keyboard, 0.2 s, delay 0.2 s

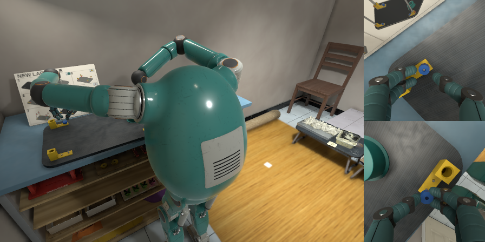R -202 548 861, 0 100 0, 93 0 -38, 12, tips 0 -13 145, 12 16 146, -12 16 146. L -662 552 918, -7 100 -4, 99 7 -15, 27, tips 0 23 145, 12 -21 147, -12 -21 147. Base. Camera 1466, -1 54 84, 100 1 0

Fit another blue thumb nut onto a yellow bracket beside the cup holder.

R> a1 f6 s2 l1 x12
